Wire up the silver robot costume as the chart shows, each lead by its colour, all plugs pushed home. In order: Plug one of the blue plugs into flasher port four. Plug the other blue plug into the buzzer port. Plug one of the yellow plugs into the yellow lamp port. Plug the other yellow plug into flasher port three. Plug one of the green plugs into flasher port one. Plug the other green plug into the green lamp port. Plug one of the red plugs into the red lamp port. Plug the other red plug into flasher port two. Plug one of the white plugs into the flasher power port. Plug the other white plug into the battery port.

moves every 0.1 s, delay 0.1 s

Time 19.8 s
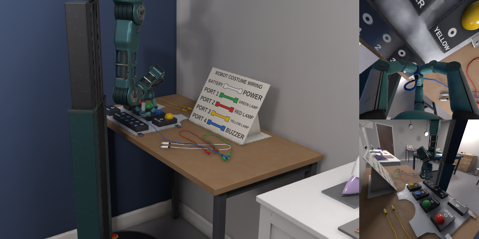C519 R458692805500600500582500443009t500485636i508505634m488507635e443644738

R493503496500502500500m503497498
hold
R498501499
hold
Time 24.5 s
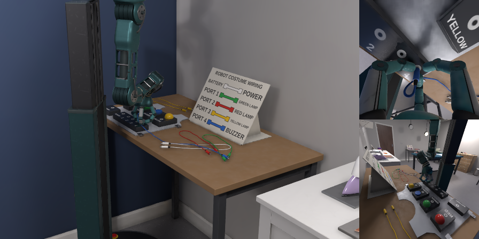C519 R455700803497600494581499441018t500483636i514508636m484509636e443644737

R497492499505500497500t500505497i494496496m507496496
Rt500498502i503502502m498501502
Ri505503503m496502503
R500499500t500496503i505503504m496502504
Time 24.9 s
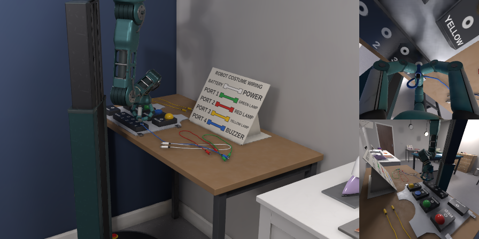C519 R455697803500600500581500441012t500485635i512507635m488507635e441643733

Rt500499501i497498502m499501502
Ri496498500m501500500
Rt500501499i495497499m501500499
Ri495497499
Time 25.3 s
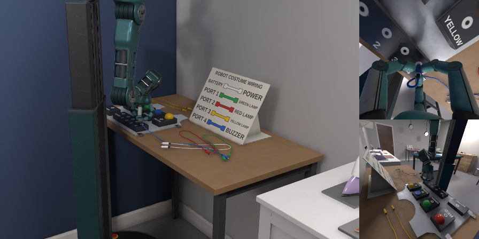C519 R455697803500600500581500441014t500483637i511506637m486508637e441643732

Ri495497500
Ri495497500
Ri495497500
Ri495497499
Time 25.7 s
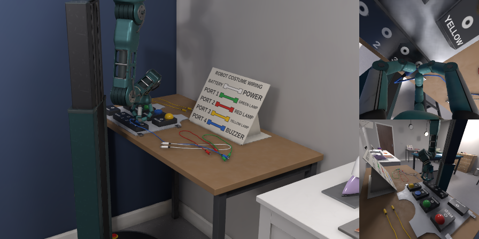C519 R455697803500600500581500441009t500484636i505503637m486508637e441643732

Rt500503499i496498497m504498498
Rt500510494i489494489m513493491
Rt500505500i502501500m504498500
Rt500503502i503502503m502499502
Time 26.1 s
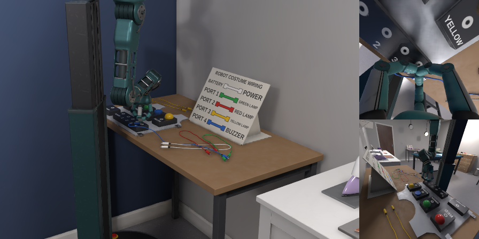C519 R454697802500600500581500441000t500488635i501501634m490506635e441643732

Rt500503502m503499502
Rt500505500m504498500
Rt500506499m505497499
Rt500506499m506497499
